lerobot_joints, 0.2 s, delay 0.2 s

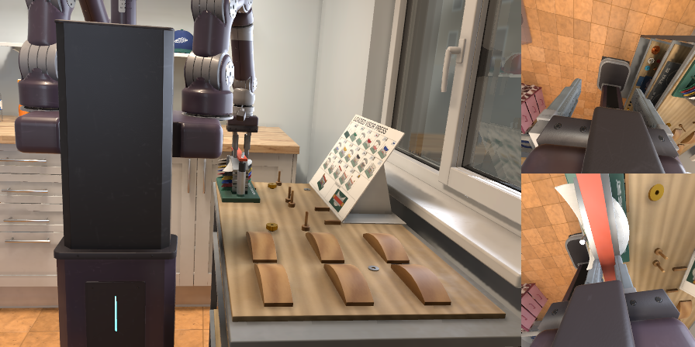R joints 23 6 55 98 0 21 -25, 338 -308 152, 0 0 -100, 2 -100 0, 25. L joints -10 9 19 110 0 42 10, 393 130 289, 0 0 -100, 0 -100 0, 94. Torso joints 848. Base. Camera -1149 -147 455, 96 -15 -24, -14 -99 6
{"right_j1.pos": 23.2, "right_j2.pos": 5.9, "right_j3.pos": 54.8, "right_j4.pos": 98.3, "right_j5.pos": 0.2, "right_j6.pos": 21.0, "right_j7.pos": -24.7, "right_grip.pos": 27, "left_j1.pos": -9.9, "left_j2.pos": 9.2, "left_j3.pos": 18.8, "left_j4.pos": 110.1, "left_j5.pos": -0.1, "left_j6.pos": 42.0, "left_j7.pos": 10.0, "left_grip.pos": 100, "t1.pos": 847.8, "forward.pos": 0.0, "left.pos": 0.0, "turn_left.pos": 0.0}

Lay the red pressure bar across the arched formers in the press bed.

{"right_j1.pos": 23.2, "right_j2.pos": 6.7, "right_j3.pos": 55.2, "right_j4.pos": 97.9, "right_j5.pos": 0.1, "right_j6.pos": 20.5, "right_j7.pos": -24.7, "right_grip.pos": 0, "left_j1.pos": -9.9, "left_j2.pos": 9.2, "left_j3.pos": 18.9, "left_j4.pos": 110.0, "left_j5.pos": -0.1, "left_j6.pos": 42.0, "left_j7.pos": 10.0, "left_grip.pos": 100, "t1.pos": 847.9, "forward.pos": 0.0, "left.pos": 0.0, "turn_left.pos": 0.0}
